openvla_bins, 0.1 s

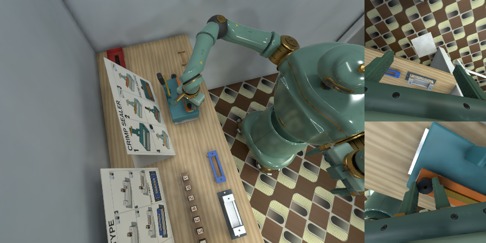R 36 -74 871, 2 37 93, -80 -55 24, 26. L 427 151 576, 2 37 93, 39 85 -35, 110. Base. Camera 876, -2 -37 -93

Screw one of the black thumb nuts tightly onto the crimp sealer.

128 128 128 129 144 167 0 128 128 128 128 128 128 255 128 128 128
